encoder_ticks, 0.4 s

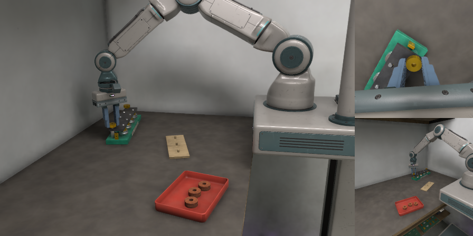R joints 9 55 24 80 -26 50 -116, 665 52 876, 0 -1 -100, 67 74 -1, 26. Torso joints 562. Base. Camera 169 1090 1252, 23 -92 -31, -97 -23 -3
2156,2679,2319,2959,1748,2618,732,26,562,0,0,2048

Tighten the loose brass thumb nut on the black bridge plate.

2075,2656,2183,2964,1897,2586,1248,0,562,0,0,2048
